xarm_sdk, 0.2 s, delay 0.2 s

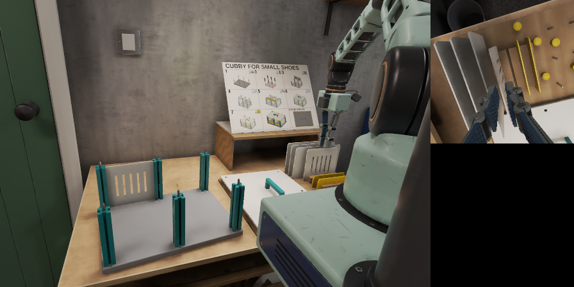R 547 -360 166, 0 1 -100, -100 2 0, 14. Base. Camera -166 328 453, 89 -32 -33, -32 -95 4
arm.set_servo_cartesian([547.5, -359.7, 165.6, -180.0, 0.3, -91.1])
arm.set_gripper_position(86)
base.move(0.0, 0.0, 0.0)

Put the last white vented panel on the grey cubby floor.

arm.set_servo_cartesian([547.8, -360.5, 138.9, -179.9, 0.3, -91.1])
base.move(-0.1, 0.0, 0.0)
